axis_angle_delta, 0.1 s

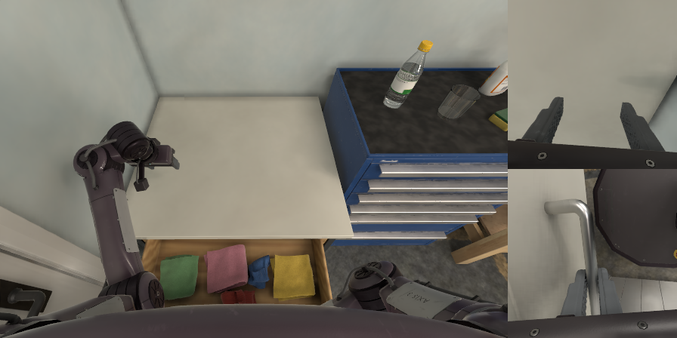R 107 65 706, 33 1 -94, -94 0 -33, 12. L 551 272 941, 37 0 -93, 0 100 0, 66. Base. Head 0 54. Camera 126 1 1519, 58 0 -81, 0 -100 0

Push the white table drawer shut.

right position: 2.0 0.0 0.0; rotation: -0.03 -0.82 -0.57 1.8; gripper: 0.8
left position: 0.0 0.0 0.0
base: 0.0 0.0 0.0
